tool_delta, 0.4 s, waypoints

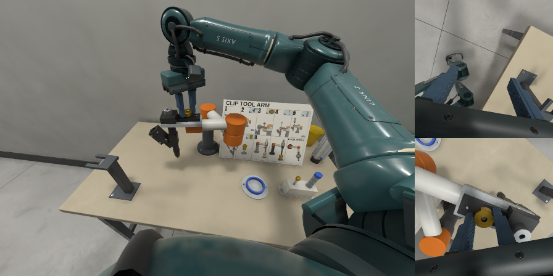R -64 221 388, 0 100 -1, -78 -1 -63, 29. L -473 271 70, 0 100 1, -5 0 100, 78. Base. Head -22 41. Camera 566, 0 65 76, 100 0 0

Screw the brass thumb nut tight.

R500500500500500551471 B500500500
